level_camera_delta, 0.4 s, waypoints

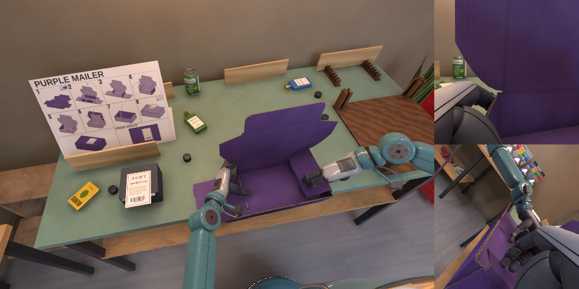R 291 650 320, -21 97 13, -96 -19 -19, 45, tips 13 17 124, 21 75 125, 4 81 126. L 63 689 362, 69 62 37, 25 28 -93, 95, tips 19 4 124, 22 -106 124, 4 -105 125. Base. Camera 1517, -3 81 59, 100 4 0

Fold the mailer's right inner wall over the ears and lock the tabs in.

R512485502493498530485t500512498i500495499m500500500 L504507498500500501501t494501499i501497498m501500501 B500500500
